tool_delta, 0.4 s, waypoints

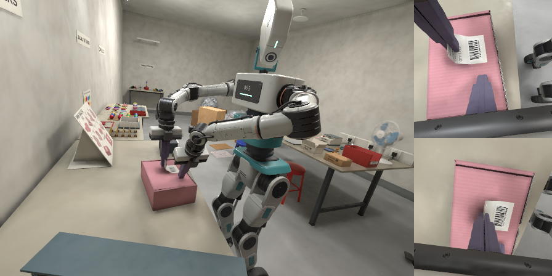R -145 377 769, 0 100 0, 89 0 46, 0. L -58 397 720, -23 86 45, 89 0 46, 0. Base. Camera 1236, 4 29 96, 99 -13 0

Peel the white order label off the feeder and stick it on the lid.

R500494518500500500513 L499500503500500500500 B500500500
